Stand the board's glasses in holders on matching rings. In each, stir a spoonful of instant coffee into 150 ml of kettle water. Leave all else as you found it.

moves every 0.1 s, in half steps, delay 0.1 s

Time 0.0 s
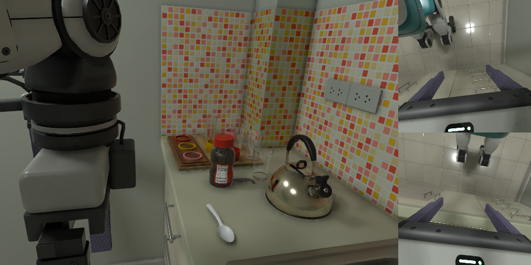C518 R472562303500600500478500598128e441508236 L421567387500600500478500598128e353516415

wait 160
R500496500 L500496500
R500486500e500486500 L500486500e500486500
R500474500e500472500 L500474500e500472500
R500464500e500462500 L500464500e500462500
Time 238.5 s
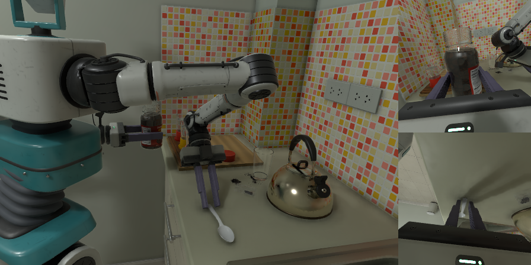C518 R513605409518574436596500527024e530513398 L468576483595500530530501405076e331592469

hold
hold
R500500500500500500476
R499500498
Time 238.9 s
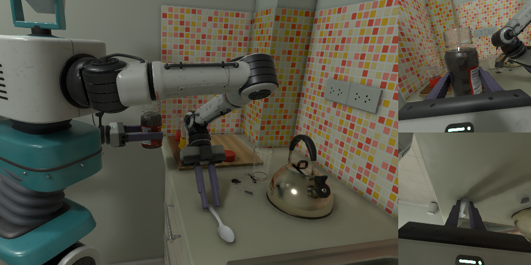C518 R513605409518574436596500527024e530513398 L468575483595500530530500405076e331592469

hold
hold
hold
hold
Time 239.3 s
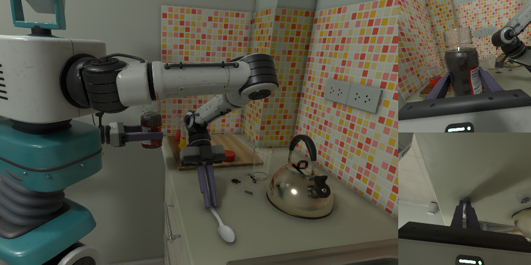C518 R513605408518574436596500527009e530513397 L468575483595500530530500405076e331592469

R499494498 L498498505501498504500
R500484500 L496496512505494509500
R502472510502504499500 L493496522510488515500
R503462520506510498500 L492496531513484523500
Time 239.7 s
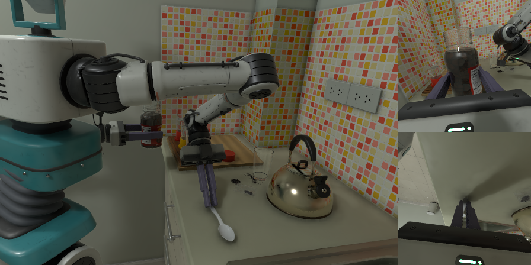C518 R513604408518574436596500527009e531512397 L468575485595503532532503405076e331591471

R510454537511518496500 L489494540517480528500
R516448554515524494500 L487490545521478533500
R521446569519532493500 L485488546523478534500
R522446577522538492500 L485488546525478533500
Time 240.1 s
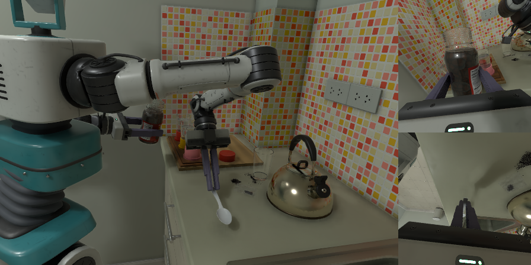C518 R515594417512579440599496515009e530508393 L465574493587517547543523413076e339590477

R525444578523542493500 L485488546526478531500
R527444578523544493500e494474507 L487486545526478531500
R528446575522548496500e494474507 L489486545528478530500
R529448572520548497500 L491482544530480529500
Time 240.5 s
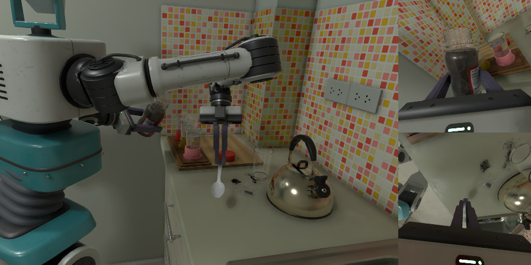C518 R520581434499588453598491481009e529503393 L462572503572526565547551428076e351590481

R527450567517550500500 L492480541533484530500
R526452563516550503500 L496478540535484530500e540482526
R525456561514550503500 L498476539534486528500e536480527
R524460557513550506500 L499474537534488528500e531480525
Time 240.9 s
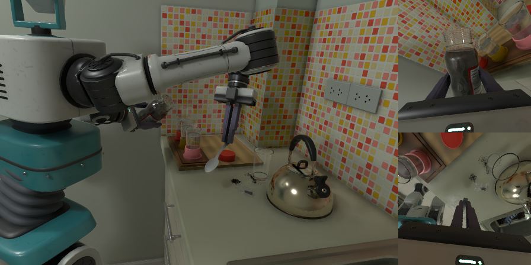C518 R526570449483594469583497444009e528500396 L460568513555523580540577450076e361586485

R520464552510552509500 L503472535536490527500e524478525
R517468551508552510500 L506470534537490525500e522476526
R514474550507550512500 L510468533537492525500e519476527
R509480548506550515500 L510468528536494527500e515476529
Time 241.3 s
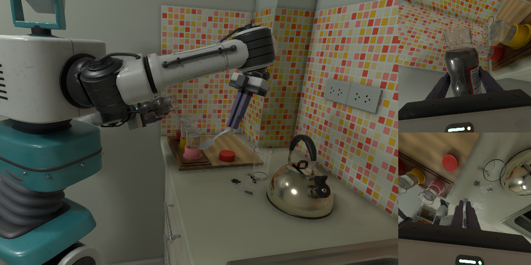C518 R531561462468594486554506416009e527499400 L461562521544509589525594478076e367582491

R505484547503552518500 L510468522531496527500e510476526
R500488547501550519500 L509468518525498523500e507478523
R494492547499548522500 L508476510518500519500e505482519
R490496548496548525500 L504482505512500515500
